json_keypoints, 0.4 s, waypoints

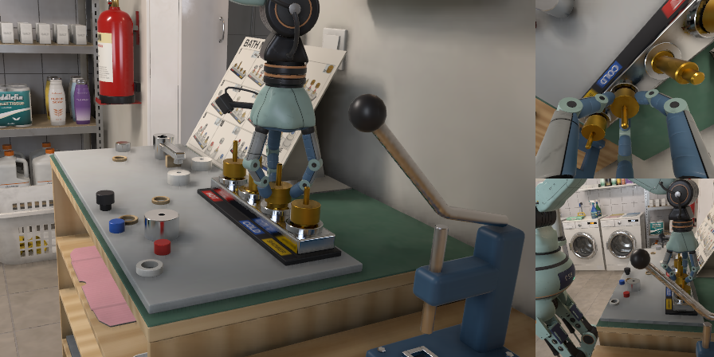R 601 -180 79, 0 0 -100, 96 28 0, 33, tips 0 -24 145, 21 12 146, -21 12 146. Base. Camera 239 -889 325, 42 86 -28, 91 -42 5
{"arm": {"points": [600.5, -179.5, 199.5, 575.6, -187.3, 79.4, 625.9, -172.4, 79.5], "thumb": [0.0, -24.2, 145.5], "index": [21.3, 12.1, 145.8], "middle": [-20.7, 12.4, 145.6]}, "base": [0.0, 0.0, 0.000]}

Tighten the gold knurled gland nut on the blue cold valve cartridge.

{"arm": {"points": [600.3, -179.8, 200.4, 585.4, -168.9, 80.3, 616.1, -190.6, 80.5], "thumb": [0.0, 6.9, 127.5], "index": [-16.8, -9.9, 116.7], "middle": [15.6, -9.3, 117.3]}}
